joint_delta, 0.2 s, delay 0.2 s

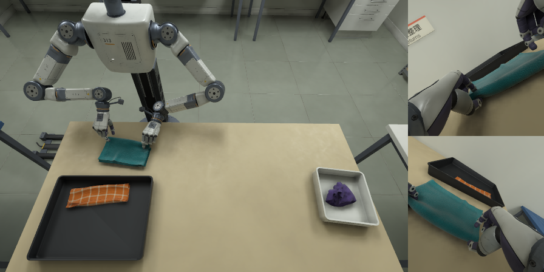R joints 41 42 -87 134 -4 -93 98, 404 -102 50, 19 9 -98, 97 -17 17, 21, tips 14 22 124, 15 73 125, 6 43 75, -10 40 66, -22 39 60. L joints 41 45 -104 118 -50 -70 113, 444 83 18, 60 -23 -76, -75 14 -64, 0, tips 16 -38 123, 16 -61 125, 6 -45 63, -10 -43 56, -22 -42 51. Torso joints 719. Base. Camera 1000 383 992, -54 1 -84, 0 100 2

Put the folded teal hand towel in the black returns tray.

R479495477456463536525501t500501500i500500500m500499499r500500499l500500499 L500500500499500501501501t500489496i503517494m500501501r500500500l501501501 B500500500
